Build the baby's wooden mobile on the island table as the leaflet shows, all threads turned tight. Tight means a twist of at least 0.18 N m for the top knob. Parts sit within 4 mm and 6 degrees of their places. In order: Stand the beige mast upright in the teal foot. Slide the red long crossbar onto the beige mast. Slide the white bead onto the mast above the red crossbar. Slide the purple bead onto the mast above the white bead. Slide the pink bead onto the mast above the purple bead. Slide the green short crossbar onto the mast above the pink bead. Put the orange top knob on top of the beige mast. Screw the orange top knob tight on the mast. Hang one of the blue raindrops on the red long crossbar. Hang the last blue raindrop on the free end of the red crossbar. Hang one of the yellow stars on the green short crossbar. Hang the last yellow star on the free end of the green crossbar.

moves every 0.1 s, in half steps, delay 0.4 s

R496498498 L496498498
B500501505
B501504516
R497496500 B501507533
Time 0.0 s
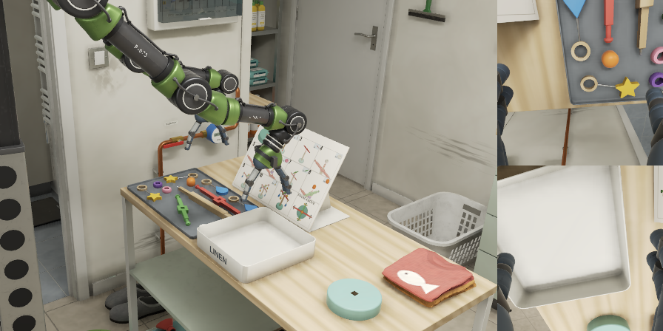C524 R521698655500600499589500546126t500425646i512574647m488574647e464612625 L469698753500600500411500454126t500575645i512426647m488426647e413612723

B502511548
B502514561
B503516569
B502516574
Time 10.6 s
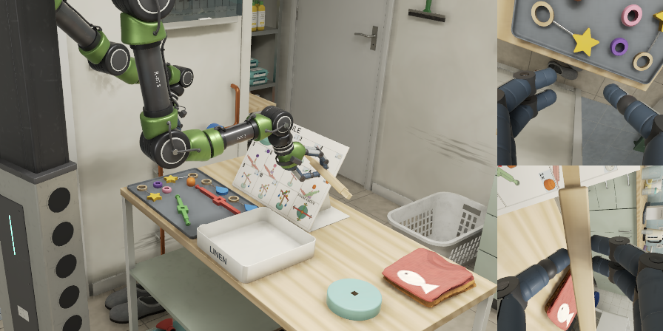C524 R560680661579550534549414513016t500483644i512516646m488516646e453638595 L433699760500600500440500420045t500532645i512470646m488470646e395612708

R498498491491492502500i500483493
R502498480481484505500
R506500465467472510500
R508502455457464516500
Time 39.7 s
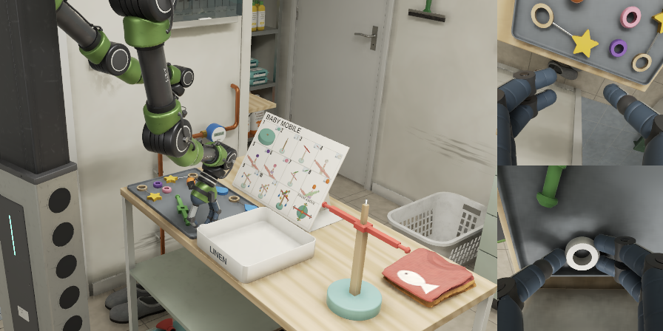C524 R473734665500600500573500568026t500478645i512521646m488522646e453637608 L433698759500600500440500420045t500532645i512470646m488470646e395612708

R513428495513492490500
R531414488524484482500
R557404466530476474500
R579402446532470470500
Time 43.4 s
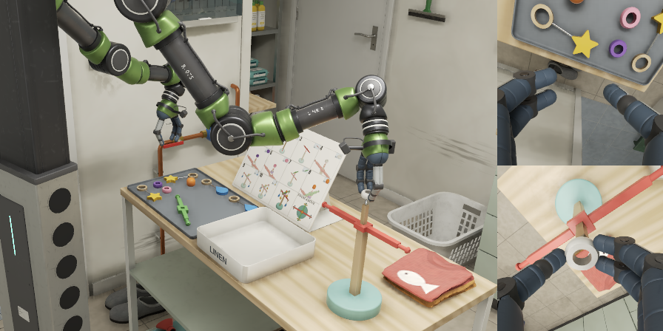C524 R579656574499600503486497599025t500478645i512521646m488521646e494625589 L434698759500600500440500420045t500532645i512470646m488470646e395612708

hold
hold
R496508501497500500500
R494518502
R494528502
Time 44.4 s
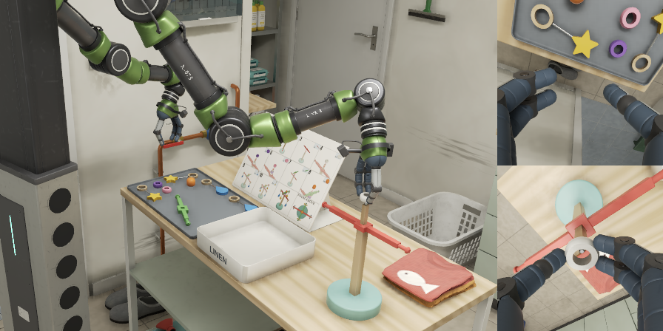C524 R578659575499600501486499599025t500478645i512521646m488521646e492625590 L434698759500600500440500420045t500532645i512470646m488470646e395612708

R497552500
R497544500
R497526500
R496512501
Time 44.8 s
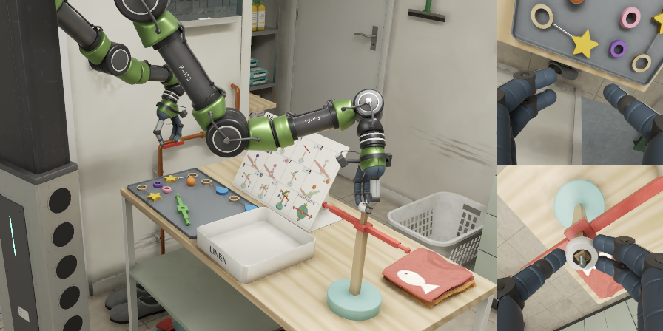C524 R578665575499600501486499599025t500478645i512521646m488521646e491626590 L434698759500600500440500420045t500532645i512470646m488470646e395612708

hold
hold
hold
Rt500505498i500496499m500494498
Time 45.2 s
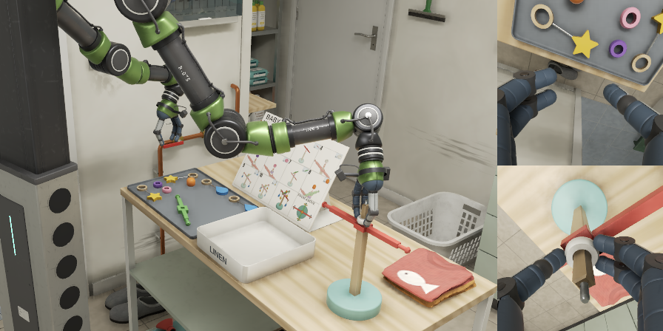C524 R578674575499600501486499599025t500478645i512521646m488521646e490627590 L434698759500600500440500420045t500532645i512470646m488470646e395612708

Rt500502500i500499500m500498500
Rt500499500i500501500m500501500
Rt500498500i500502500m500502500
Rt500497500i500503500m500504500
Rt500496500i500504500m500504500
Ri500504500
Rt500497500m500502500
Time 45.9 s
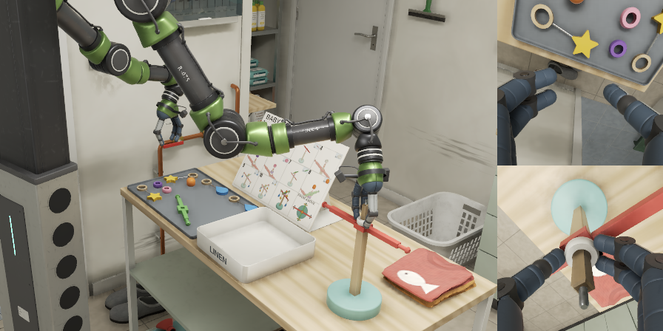C524 R578674575499600501486499599027t500477645i512521647m488522646e490627590 L434698759500600500440500420045t500532645i512470646m488470646e395612708

Ri500502500
Rm500501500
R497494500 L496500498500498500500
R497474500 L493504495500488500500t500495499i500504500m500504500
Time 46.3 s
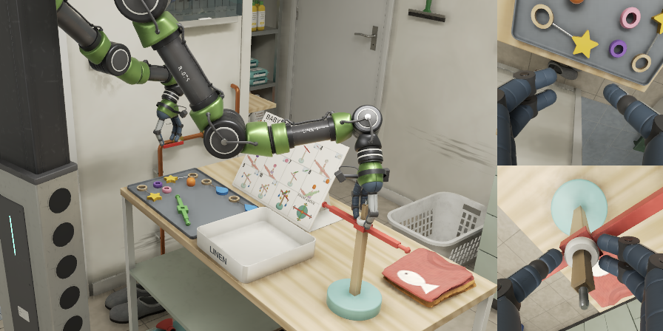C524 R578674575499600501486499599037t500472645i512527647m488527646e490627590 L434698759500600500440500420045t500532645i512470646m488470646e395612708

R497448500 L493510491502476499500t500498500i500502500m500502500
R497410502499496496500 L490520485502460499500t500493498i500505499m500505499
R493386511497490492500 L490526480502446499500t500501500i500500501m500500501
R478380543497480487500 L487534477502434499500t500501501i500499501m500499501
R458392579498472481500 L484536477502426499500
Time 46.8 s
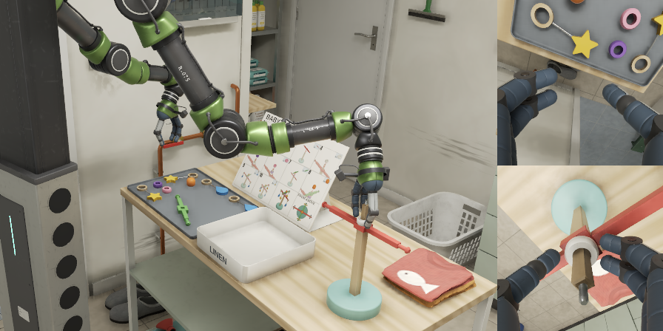C524 R578672575499600501486499599038t500472645i512527647m488527646e490627590 L433699758500600500443500418042t500530645i512471646m488471646e395612708

R437430615501470479500 L484540477502424499500t500501501
R425464635502470480500 L486538478502424499500
R419492647504470482500 L486538478502424499500
R419500650505470484500 L486538475500422497500
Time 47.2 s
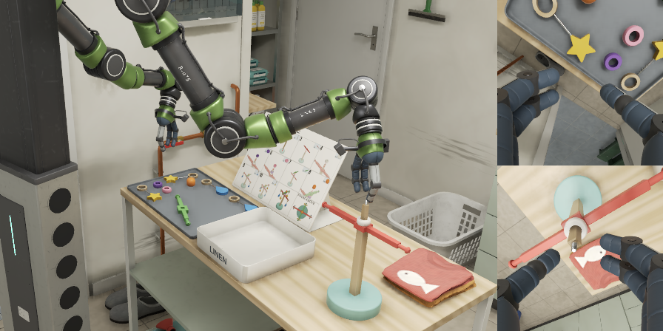C524 R577654579505600500479501598038t500472645i512527647m488527646e490627591 L432704755500600501472501404040t500529645i512472647m488472647e391615706

R420498651508470484500 L487538474499422498500
R422490650508470484500 L487538474499424498500
R423484649506468482500 L489536476499424498500
R423484649506468482500 L487536474502424499500
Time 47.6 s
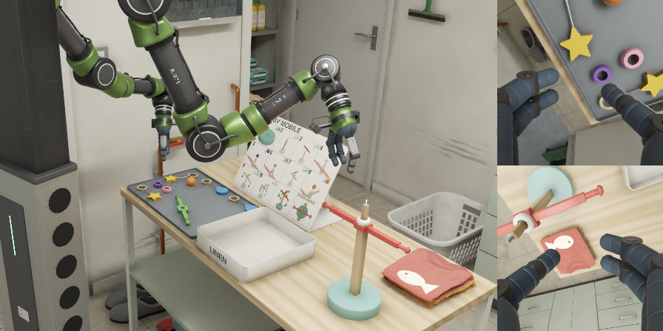C524 R565648601516599503462504593038t500472645i512527647m488527646e477633596 L430711752499600502517502401041t500529646i512471647m488471647e385622701

R424490640506470482500 L486536475502424499500
R427496628508474484500 L486536475502424499500
R441500600506478488500 L487534477500428497500
R458498573505484491500 L488534479500436497500
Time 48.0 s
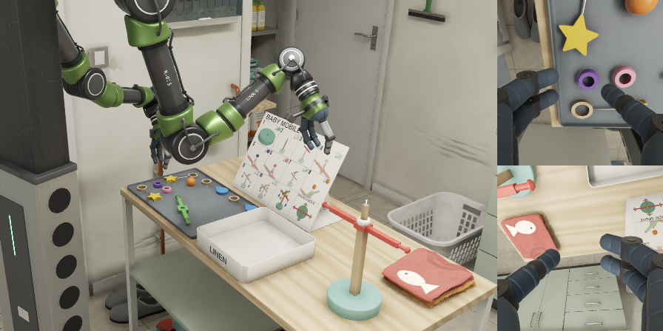C524 R552646627525596510447506584038t500472645i512527647m488527646e464636600 L428717748499600501558501419041t500529646i512471647m488471647e378628694

R478498540 L491534482500450497500
L492534486499466498500
R497500502 L495522491500482500500
L496512495500492500500
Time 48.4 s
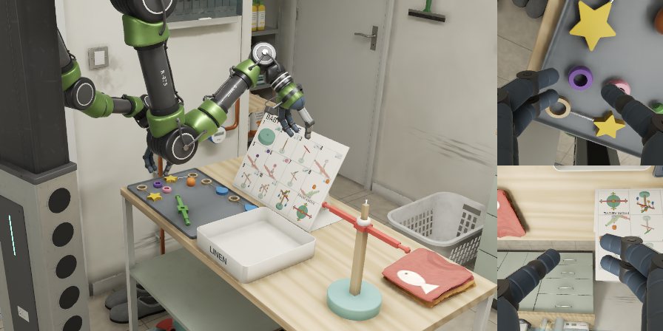C524 R541645648532593517435509576038t500472645i512527647m488527646e457637601 L426724744499600500588501452041t500529646i512471647m488471647e372633684

hold
hold
hold
R499498498
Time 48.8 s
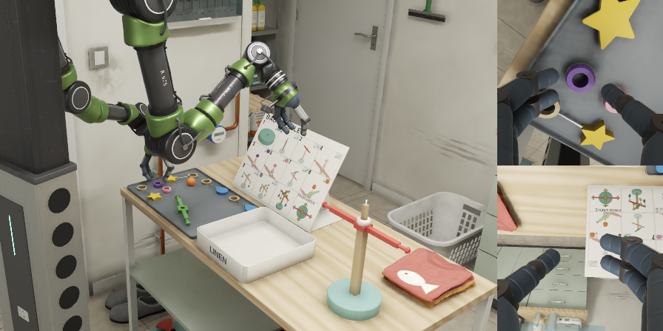C524 R539645652533593519434509574038t500472645i512527647m488527647e456638601 L425729742500600500595500470041t500529646i512471647m488471647e370635680

hold
L499496498
R502498499
hold
R500498497
hold
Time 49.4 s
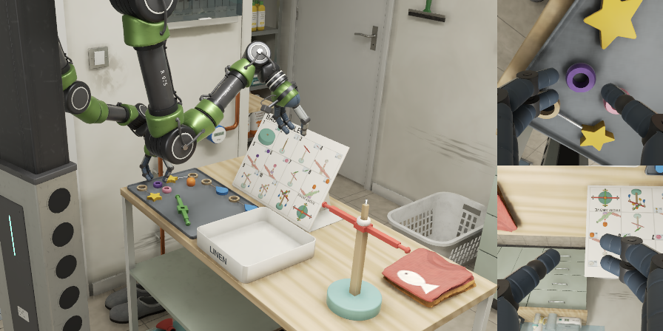C524 R539645652533593519434509574038t500472645i512527647m488527646e456638601 L425729742500600500596500471041t500529646i512471647m488471647e369635680

hold
L503510498
L503520498
L503528498
L500526497
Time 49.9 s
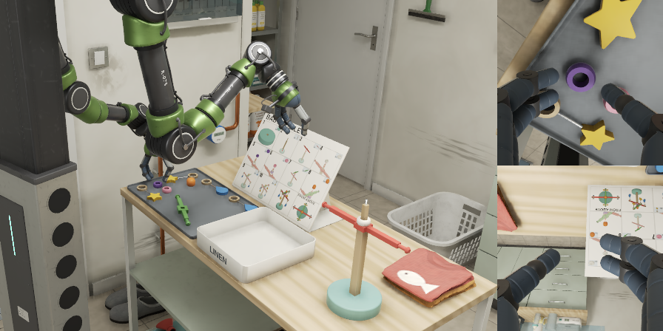C524 R540645652533593519434509574038t500472645i512527647m488527646e456637601 L425729742500600500596500471041t500529646i512471647m488471647e369635680

L499518498
L499508498
L499502498502500499500
L499500498t500496500i500505500m500505500
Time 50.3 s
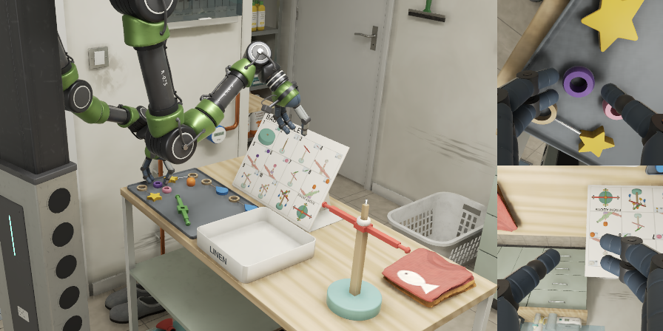C524 R540645652533593519434509574038t500472645i512527647m488527646e456637601 L426732742500600500596500471041t500529646i512471647m488471647e371634681

Lt500488500i500513500m500513500
Lt500490500i500509500m500509500
Lt500496499i500504499m500504499
Lt500494497i500505497m500504498
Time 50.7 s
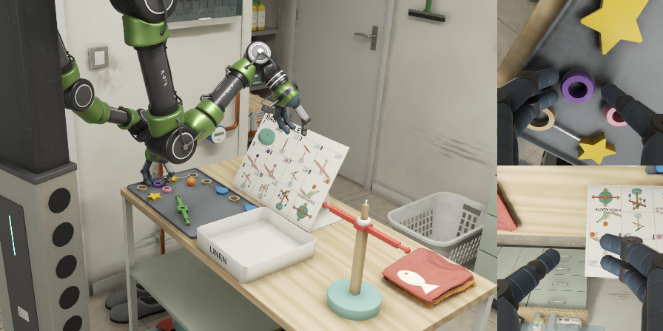C524 R540645652533593519434509574038t500472645i512527647m488527646e456637601 L426734741500600500596500471040t500529646i512472647m488472647e371634683

Lt500492496i500507497m500506497
Lt500492497
Lt500492498i500508498m500506498
hold
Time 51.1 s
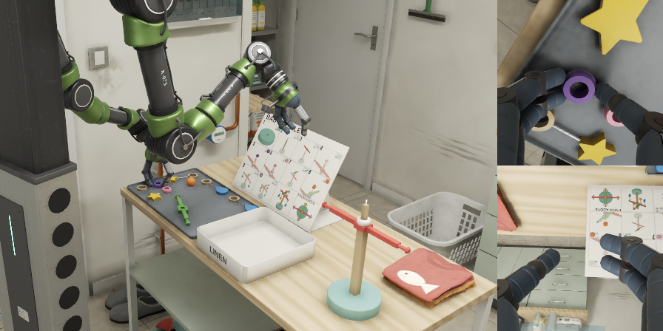C524 R540645652533593519434509574038t500472645i512527647m488527646e456637601 L426734742500600500596500471027t500523646i512478647m488479647e371634683

hold
L499480498
L498460501
L494438512500502500500
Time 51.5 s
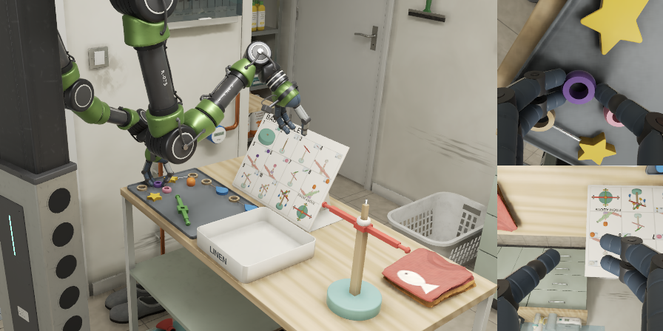C524 R540645652533593519434509574038t500472645i512527647m488527646e456637601 L426734742500600500596500471026t500522645i512478646m488479646e371634683

L488426527
L478414553499506498500
L471408576499508498500
L465412585499508498500
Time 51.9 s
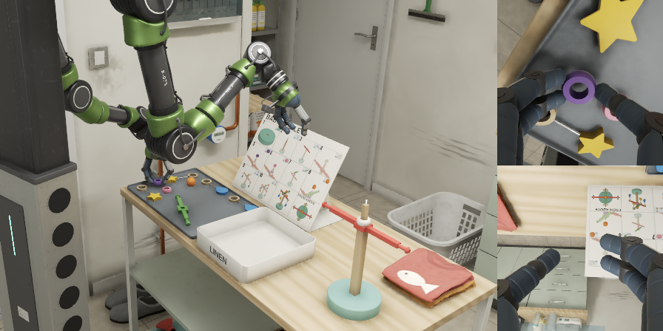C524 R540645652533593519434509574038t500472645i512527647m488527646e456637601 L426730742500600500596500471026t500522645i512478646m488479646e370634681

L467422581500508500500
L472438565500506500500
L479454544500506500500
L487474523
